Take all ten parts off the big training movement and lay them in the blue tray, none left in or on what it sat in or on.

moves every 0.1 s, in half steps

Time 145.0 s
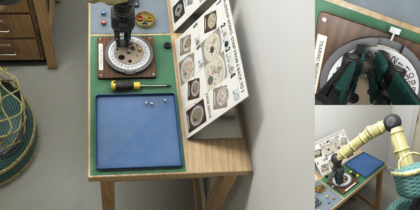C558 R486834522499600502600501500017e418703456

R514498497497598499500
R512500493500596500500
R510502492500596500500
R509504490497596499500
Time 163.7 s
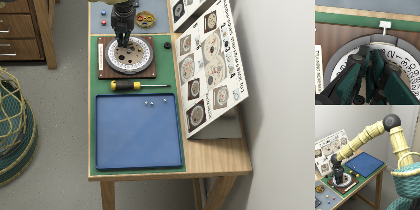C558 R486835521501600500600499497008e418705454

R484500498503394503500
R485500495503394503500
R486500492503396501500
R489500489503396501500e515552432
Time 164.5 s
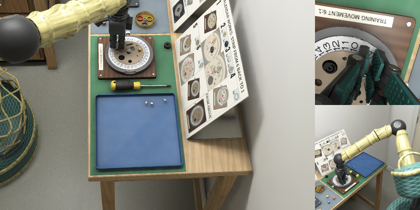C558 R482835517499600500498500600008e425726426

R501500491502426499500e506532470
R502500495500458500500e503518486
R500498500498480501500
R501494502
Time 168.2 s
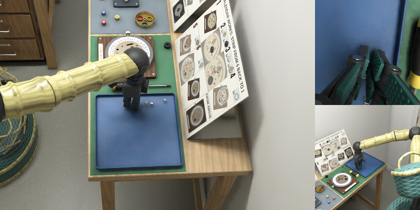C558 R496841458499600501519500598008e406744390

R501502502500500500510
R500500500500500500509
hold
hold
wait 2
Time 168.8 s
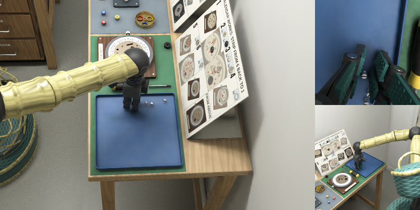C558 R496841458499600501518500598017e406744390

R499492503
R499482503
R498474501
R499468503500504500507e493494498
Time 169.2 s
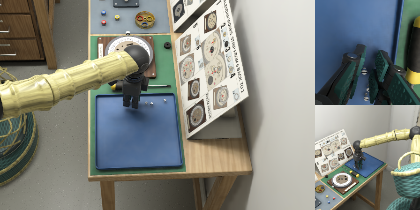C558 R496837458499600501519500598017e405743390

R502452516500518500500e497482510
R505440535498532501500e504464526
R507440568498542501500
R508448600499548498500
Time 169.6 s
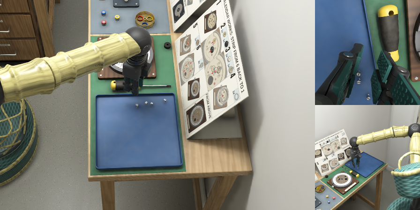C558 R497825469499600501544500590024e407736396

R510462616499552498500
R510476620498556501500e544442597
R511490622500558500500e546450602
R512500622500558500500e545456607
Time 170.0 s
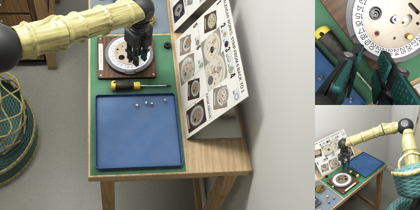C558 R500821496499600500578500563024e416722417

R510510616500554500500e543464606
R508522604499552498500e537474597
R506528573501546497500e527482575
R503530542502538499500e518490551
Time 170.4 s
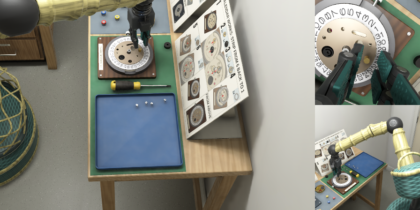C558 R501825514500600499594500534024e424716439

R502520516502522499500e509498524
hold
hold
R498498501500500500500
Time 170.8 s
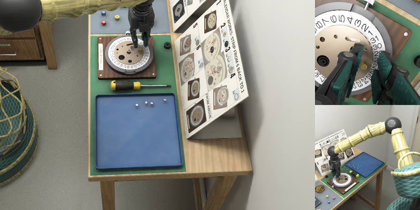C558 R502827516500600500597500524024e425715442

R498502501
R498512501500502500500
R499522498500504500500
R499524498500506500500
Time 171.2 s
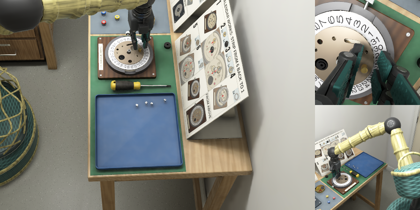C558 R501830516500600500598500522024e426716443

R499522498
R500516500
R500510500
R500506500
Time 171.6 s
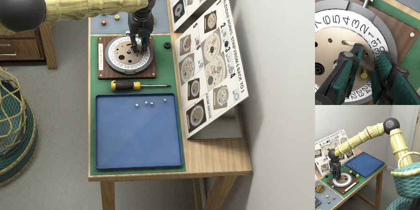C558 R501834516500600500598500521024e427717444

R498504501
hold
hold
R500498500500500500476
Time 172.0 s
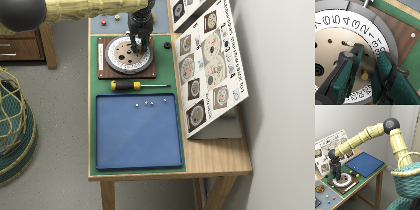C558 R501834516500600500598500521024e427717444

hold
hold
hold
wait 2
R500490500
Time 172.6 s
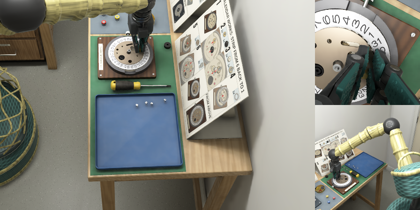C558 R501834516500600500598500521009e427717444

R501480502
R499470503
R499464498500502500500
R506462476500512500500e482490481
